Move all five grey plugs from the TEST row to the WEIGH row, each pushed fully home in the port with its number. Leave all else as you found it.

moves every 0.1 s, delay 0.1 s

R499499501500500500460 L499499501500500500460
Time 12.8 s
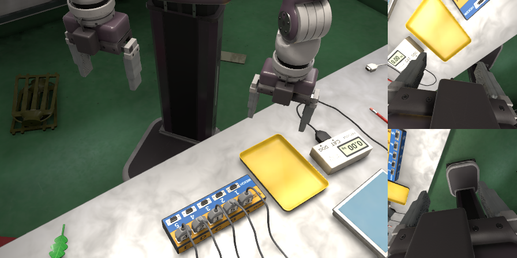C550 R461608370500600500407500536094e447505422 L544632366500600501407499536094e535509390

R501503500498496499460 L499499500500501500460
R503510498494490498460 L497499498500503500460
R504513497492486498460 L495500496499504500464
R505513496491485499460 L493500494499504500500
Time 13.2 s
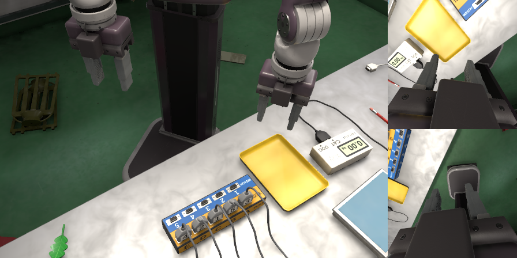C550 R462611369502600495404503526033e447506421 L543632365500600501408499539036e535510390

R505513496491485499481 L491500492500504500500
R504513496491485499500 L490501491500505500500
R504513495491485500500 L490501491500505500500
R505513496491485500500 L490500491500504500500
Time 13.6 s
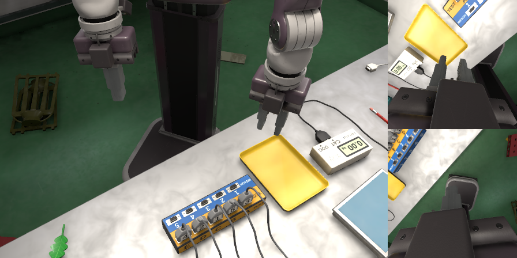C550 R465617366505598482400506502000e448508421 L539633361500600501411500546024e532511388

R505512496490485500500 L490501491499504500500
R505512496490485501500 L490501491499504500500
R505512495490486502500 L490500491500504500500
R505511495490486502500 L490500490500504500500
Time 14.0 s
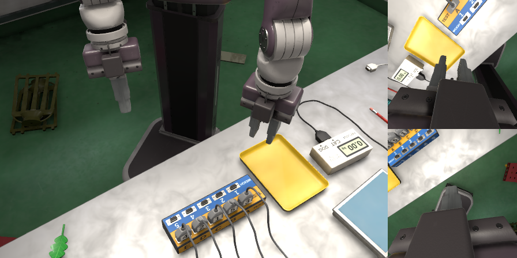C550 R467623364510595470402503478000e449511421 L535634356500600501414500551024e529512385

R506511495490486502500 L490501490499505501500
R506511495490486502500 L490501491499505501500
R505511495490486503500e503511493 L490501491500504500500
R505511494489487503500e504512493 L490500491500504500500
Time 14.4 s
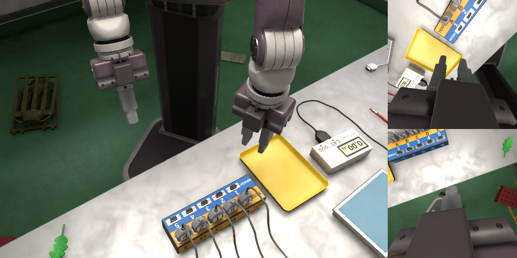C550 R470628361514590459410495458000e450516419 L531635351500600501418499557024e527514383

R505511494489487504500e504513494 L490501490499504500500
R505510495489487504500 L490501490499504500500
R505509494489488504500 L490500491500504500500
R506510494489488504500 L489500491500504500500
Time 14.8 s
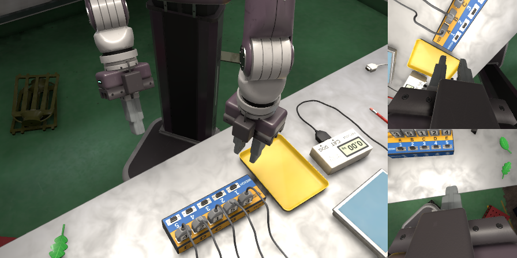C550 R473633358518584448420482442000e452521416 L527635346500600501422500562024e524516380

R506510494489488505500 L490500490499504500500
R506509494489488505500 L490501491499505500500
R506509494489488506500 L490501491500505500500
R505509494488489506500 L490501491500504500500
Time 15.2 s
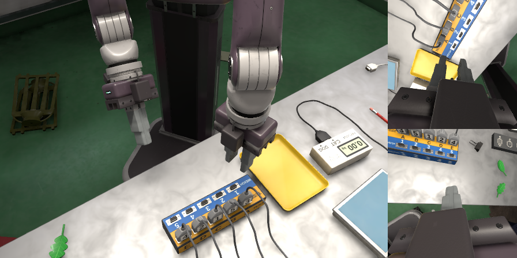C550 R475638354522576439434465433000e453528414 L522636342500600501426500567024e521518378

R505508494488489506500 L490501491499504501500
R506507494489489505500 L490500491499504501500
R506508495490489505500 L490500491500504500500
R505508494489488506500 L490500490500504500500
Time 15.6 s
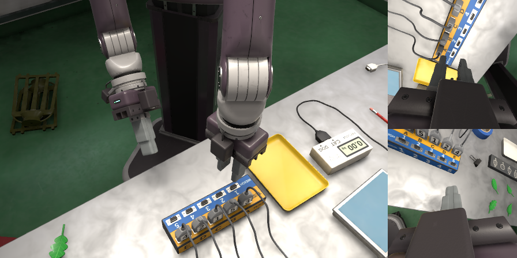C550 R478642351527567431450448430000e455536413 L518637337500600500430500572024e518521376

R505507493488488507500 L490501490499504500500
R506506494489490506500 L490501490499505500500
R506506495489490506500 L490501491500505500500
R506507494488490507500 L490501491500504500500
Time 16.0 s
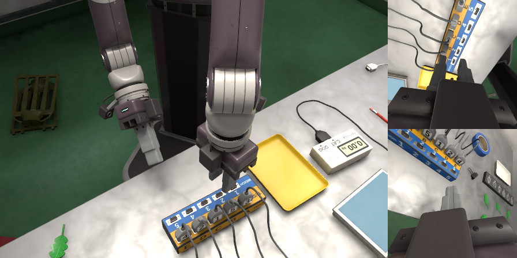C550 R481646348533558426468433433000e455545411 L514638332500600500436500577024e516524374

R506507493488490507500 L490500491499504500500
R506507493490490508500 L490500491499504500500
R507508494492489510500 L489500490500504500500
R507509493493489512500 L490501491500504500500
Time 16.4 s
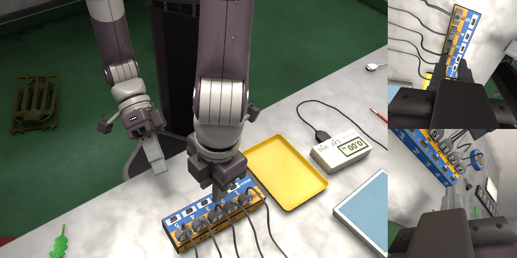C550 R484649344539550423488420442000e455554410 L510638327500600500441500581024e513527372

R507509493494489512500 L491501491499504500500
R507508493494490511500 L492500493499505501500
R507508493493490511500 L493500495500505501500
R507508493493490512500 L495499497500504500500
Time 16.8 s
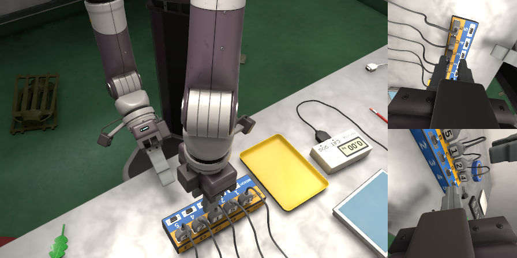C550 R488654340542550424512414450000e455560409 L506639323500600500447500584024e511530371

R505505494495492509500 L497499499499503500500
hold
R500499501 L500499501
R499499502500500500500
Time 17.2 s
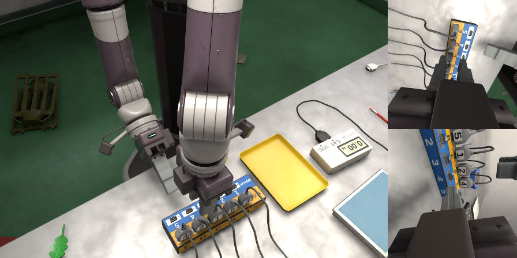C550 R490656338544550425525413457000e455564408 L505639322500600500450500586024e510531370

hold
hold
L499498502
R499498502 L499498503
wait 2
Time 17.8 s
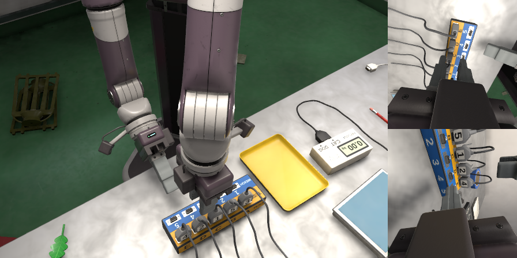C550 R489656338544550425525413457000e455563408 L505639322499600500449500586024e510530370

R500499501
R503500497 L502503501
R506502493 L504510501
R510504488 L507520503
R512503484 L509527506
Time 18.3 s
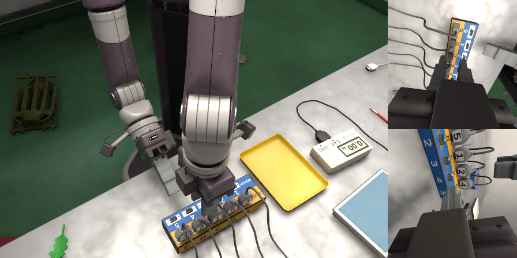C550 R491657336544550425525413457000e455565408 L506642322499600500449500586024e511532370

R512502482 L507527505
R512501481 L502523503
R509503484 L500517502
R506504488 L500512502
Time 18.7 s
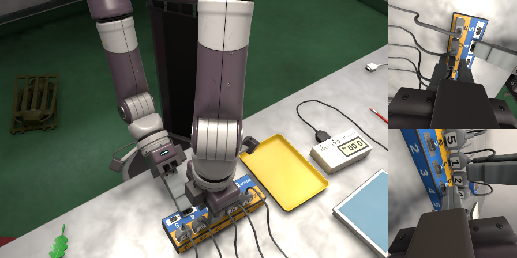C550 R497659328544550425525413457000e457572407 L509653324499600500449500586024e512541367

R504504493 L504507504
R503503496 L507503506
L505500504
R500499501
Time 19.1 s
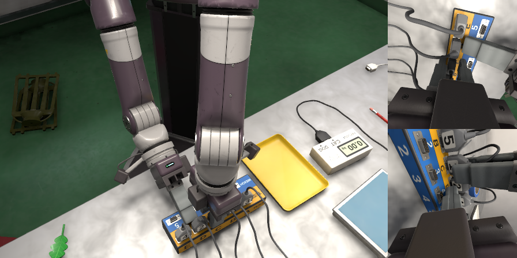C550 R499661323544550425525413457000e458577407 L511658325499600500450500586024e513544367

hold
L499499501500500499475
hold
hold
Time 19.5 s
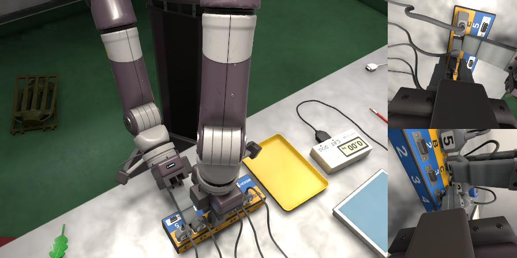C550 R499661323544550425525413457000e458578407 L511658325500600500450500586014e513544367

hold
hold
R499501501
R499504501
R500505501 L500498502
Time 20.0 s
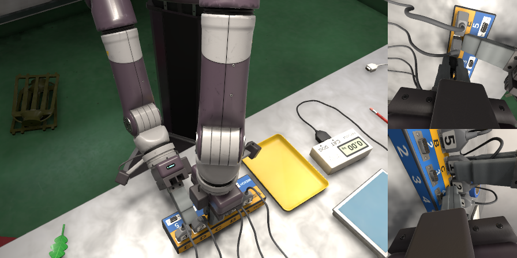C550 R499662323544550425525413457000e458578407 L511658325500600500449500586014e513544367

R500507502 L500497502
L500495501
L500492501
R499508502 L500489502
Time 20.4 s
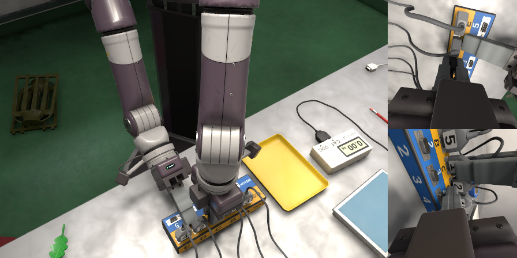C550 R499662323544549425525413458000e458580407 L511658325500600499450501586014e513544367

L500487502
L499489502501500500500
R499506502 L500494499
R499500502
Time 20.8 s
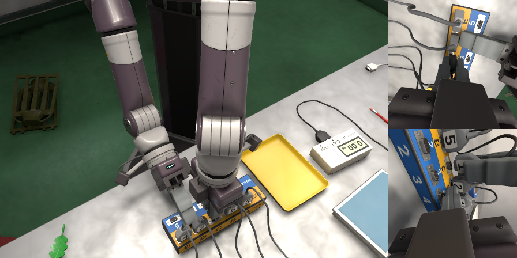C550 R499662323545548424524412459000e457581408 L511654326500600500450500586014e513541367

R499494503 L500498500
R500493502 L499497502
hold
hold
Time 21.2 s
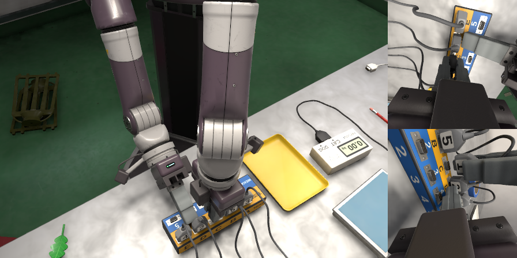C550 R499660323544550425525413457000e458577407 L511653325500600500450500586014e513540368

hold
R490495517 L500486500
R484492533 L502472499
R496493538 L509466492
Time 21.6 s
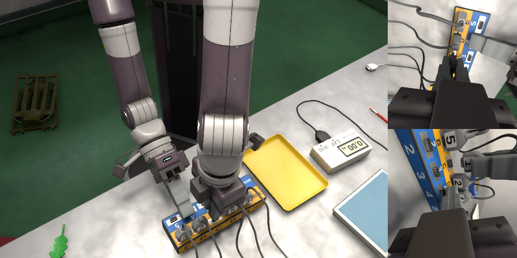C550 R496659328544550425525413457000e457574407 L511649324500600500450500586014e513538368

R514498538 L519466485
R531500534 L531474488
R541500530 L539483497
R543500528 L542492509
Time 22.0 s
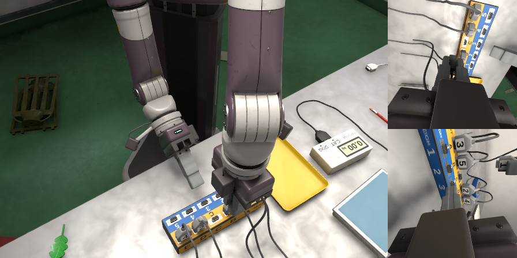C550 R505658343544550425525413457000e464566412 L522637320499600500450500586014e519530369

R541500527 L540497519
R533499523 L524498529
R525499517 L505499537
R513498509 L483502537
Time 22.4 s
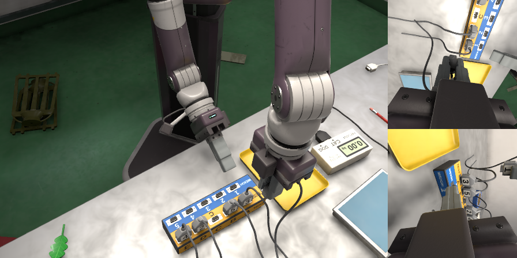C550 R521659353543550425525413457000e476567420 L536636329499600499450500586014e528525373

L469505532
R499499501 L468515526
L474525520
L486531512
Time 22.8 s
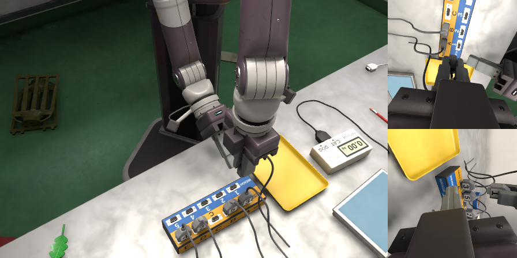C550 R523658355544550425525413457000e478567421 L524641342500600500450500586014e522522377

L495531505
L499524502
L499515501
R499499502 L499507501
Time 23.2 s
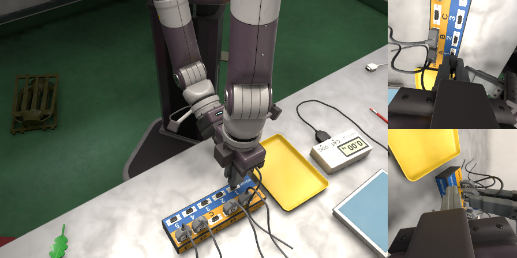C550 R524658354544550425525413457000e478567421 L522653343500600500450499586014e520531373

hold
hold
hold
L499499502497500504500
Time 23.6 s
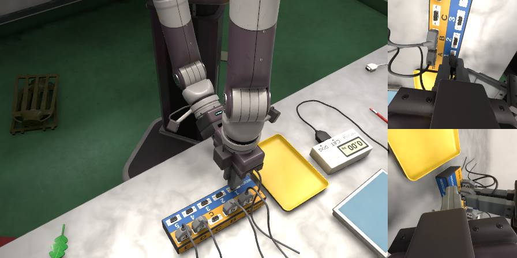C550 R523658355544550425525413457000e478567421 L522655343500600500450500586014e520533372

L499500501495500508500
hold
L500501501499500502500
L499503501
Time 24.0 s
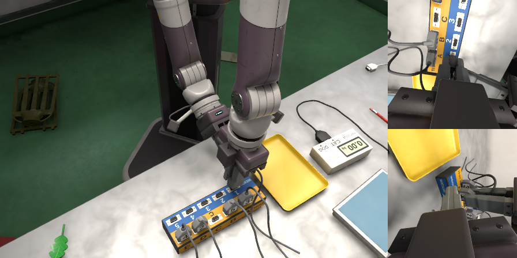C550 R524658355544550425525413457000e478567421 L521655343492600495450500586014e523533374

L499504501
L500505501
L500506501
L500509501
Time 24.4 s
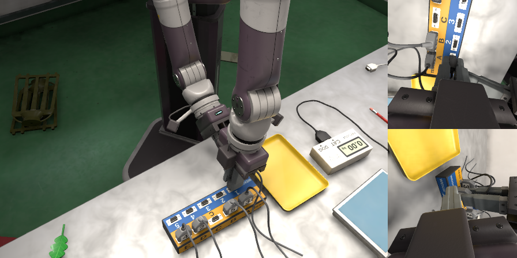C550 R523658355544550425525413457000e478567421 L521657343491600495450500586014e524535373

L500511501
L500510501
hold
L500504501
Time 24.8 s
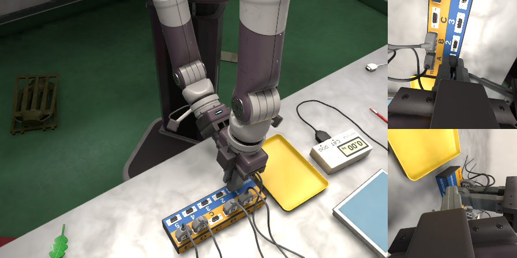C550 R523658355544550425525413457000e478567421 L521658343491600495450500586014e524536373

L500501501
L500499501
L500497501
hold
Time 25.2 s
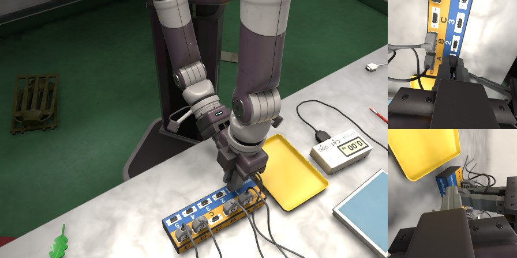C550 R523659355544550425525413457000e478567421 L521658343491600496450499586014e524536373

hold
hold
L499497502499500500511
hold
hold
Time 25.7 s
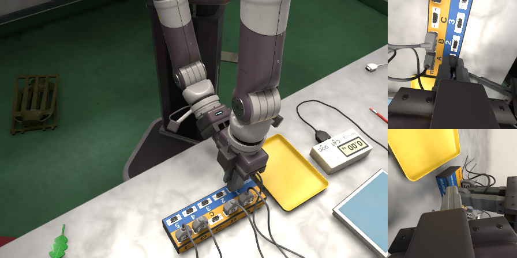C550 R523658355544550425525413457000e478567421 L521658343491599495450500586022e524536373

L500499501
R496499498 L500492501
R489499494 L500478501
R482498490 L496466499501500499500
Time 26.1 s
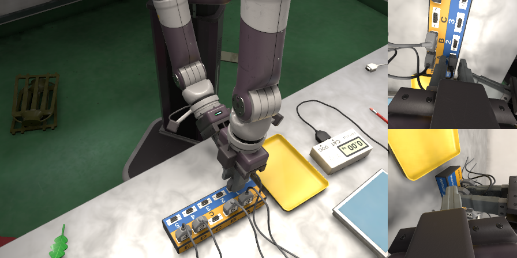C550 R523658354544550425525413457000e478567421 L521656343491599495450500586025e524534374

R476498486 L490459494
R472498483 L481466485501500498500
R471498482 L471484474502501498500
R472498482 L464497467502501498500
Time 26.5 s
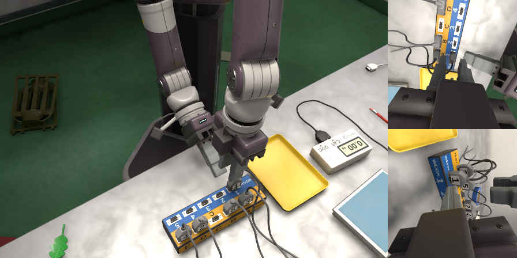C550 R513658348544550425525413457000e471567416 L517641340493600495450501586025e520522377

R473499483 L462500465502500498500
R474498484 L462500466
R475498486 L463500468500500499500
R479498488 L467500472500500498500
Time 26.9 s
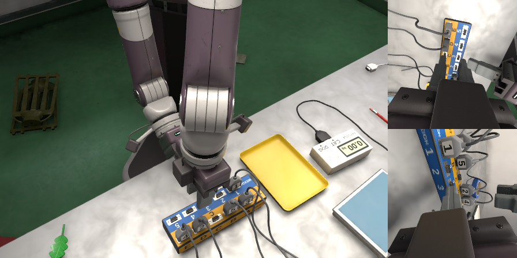C550 R501658340544550426525413457000e462566411 L502641324497600499450500587025e509530371

R484498491 L474500477501500498500
R490498495 L483500485
hold
L498499500
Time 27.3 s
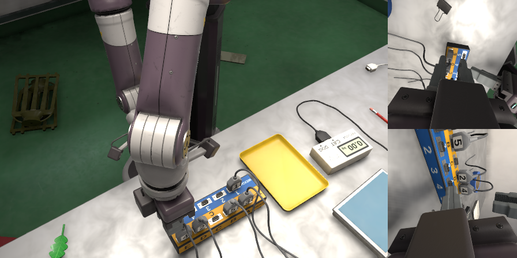C550 R494658335544550426525413457000e457567408 L490641313500600501450500587025e502540367

hold
hold
R501499498 L501500502
R504499496 L503504502
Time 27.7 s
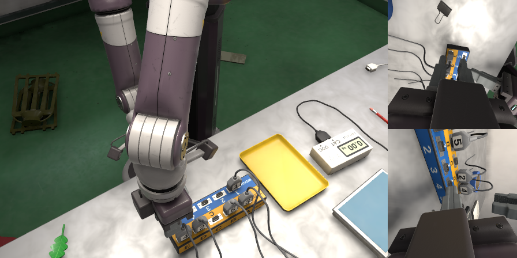C550 R494658335544550425525413457000e457567408 L490641313500600500450500587025e502540367

R506500494 L502513502
R506500491 L501521502
R506500489 L500526501
R506500490 L499527500
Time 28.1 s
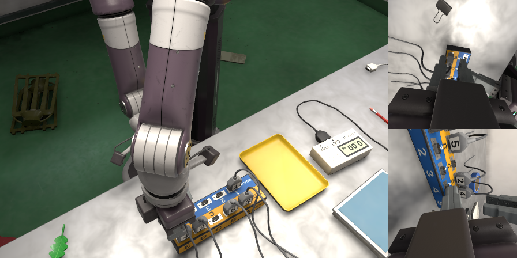C550 R497658332544550425525413457000e458569408 L491647313500600500450500587025e502545366

R506501490 L499522501
R506502490 L500514502
R505503492 L504507504
R504503495 L507502505
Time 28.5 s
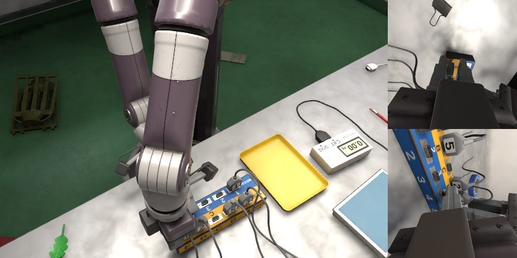C550 R500659326544550425525413457000e459574408 L491657313500600500450499587025e502554365

R502502497 L508500506
R501501498 L507500506
hold
hold
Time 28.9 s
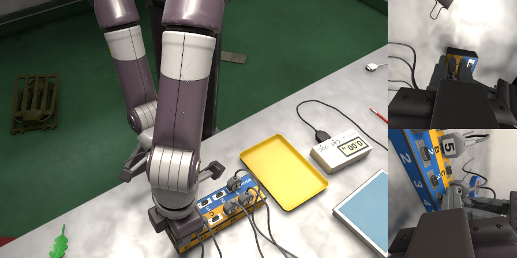C550 R501661324544550425525413457000e459578408 L494658315499600500450500587024e504552365

hold
L500499502500500500475
hold
hold
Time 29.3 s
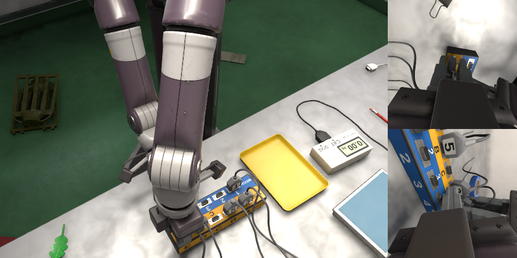C550 R501661324544550425525413457000e459578408 L494658315499600500450500587014e504552365

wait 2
R500501501
R500504501
R499506502 L500498502
R499507502 L500497502
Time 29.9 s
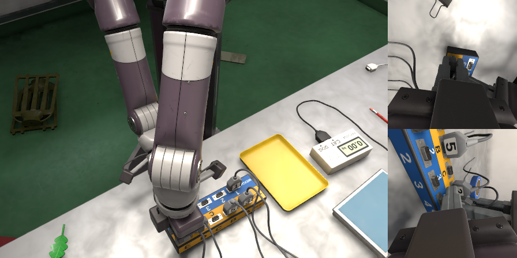C550 R501662324544550425525413457000e459579408 L494658315499600500450500587014e504552365

L500495502
R499508502 L500492502
L500489502
L500486502
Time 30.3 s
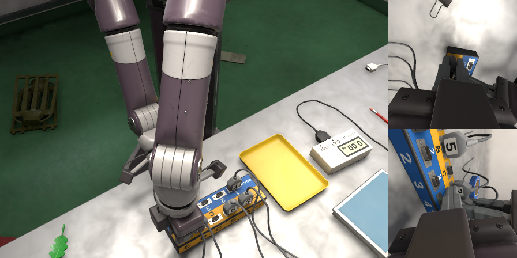C550 R501662324544548425525412458000e459580408 L494658315499600499450500587014e504552365

L500487502
R499506502 L500494499
R499500503 L500498498
R499495503
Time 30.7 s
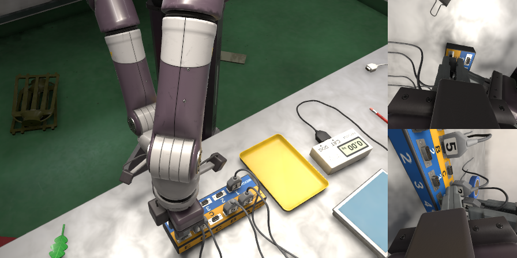C550 R501662324544548424525412459000e459580408 L495654316499600500450500587014e504549365

R500493502 L499497502
hold
hold
hold
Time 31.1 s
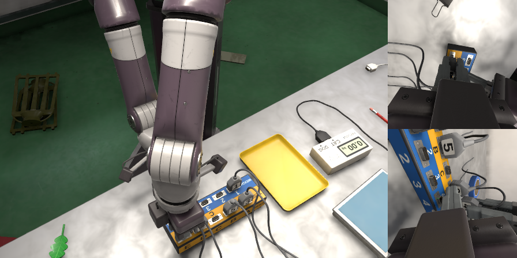C550 R501660324544550425525413457000e459577408 L494654315499600500450500587014e504548366

R499499501
hold
hold
hold
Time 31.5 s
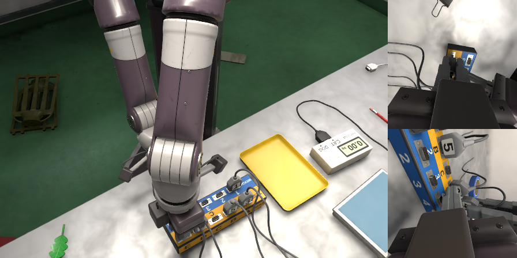C550 R501660324544550425525413457000e459577408 L495654315499600500450500587014e504548365

hold
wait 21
R493495513 L503486497
R486491525 L509475492
R487493532 L520473486
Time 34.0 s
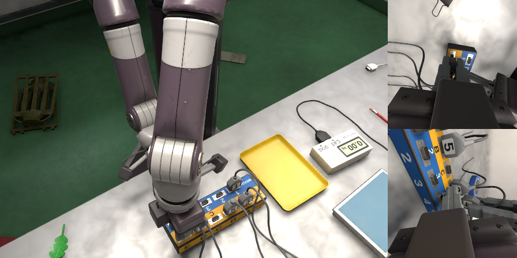C550 R500660326544550425525413457000e459574408 L495652314499600500450500587014e504547366

R493498532 L531477485
R504501525 L540485497
R512501516 L543494512
R509499509 L539499523
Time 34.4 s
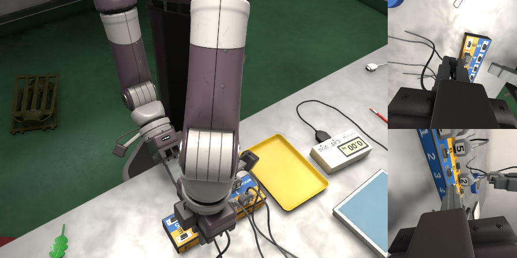C550 R497658339544550425525413457000e460567410 L508643310499600500450499587014e512542365

R502499505 L527501528500499499500
L500507526
L477512524
L472515525
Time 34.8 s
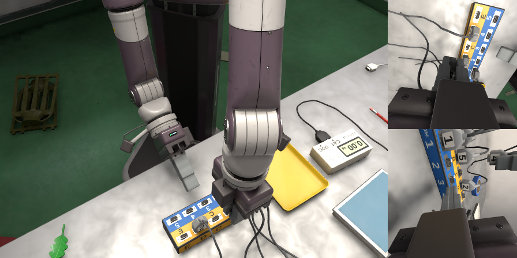C550 R500658341544550425525413457000e461567411 L518644320499600499449500586014e518535368

L477514526
L480513523500500500500
L479512517
L479509507
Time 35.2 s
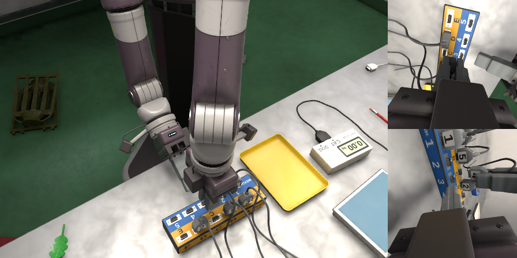C550 R500658341544550425525413457000e461567411 L508651330500600500449500586014e511535370

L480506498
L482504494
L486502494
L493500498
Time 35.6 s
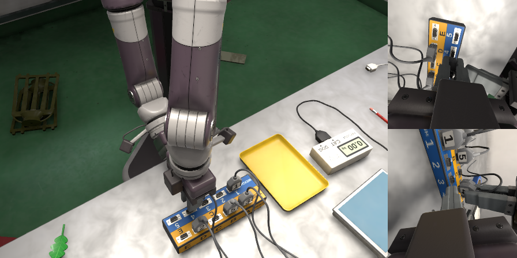C550 R499658341544550425525413457000e461567411 L499655330500600500449500586014e505539369

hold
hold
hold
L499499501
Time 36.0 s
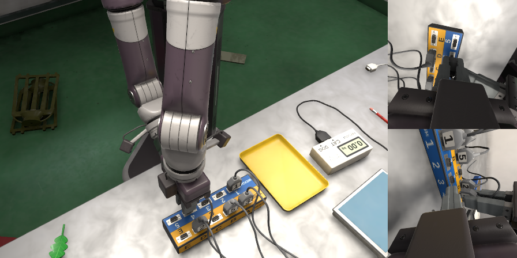C550 R500658341544550425525413457000e461567411 L497655329500600500449500586014e504540369

hold
hold
hold
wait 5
L500501501499501503500
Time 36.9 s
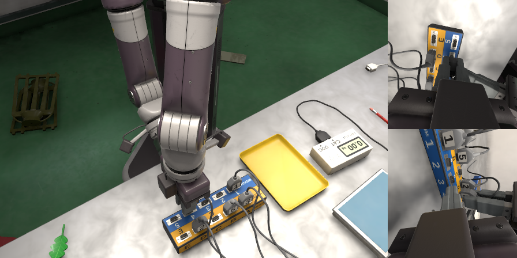C550 R500658341544550425525413457000e461567411 L497655329500600500449500586014e504540369

L501503501498501504500
L501503502498500503500
L500502501
L499502501
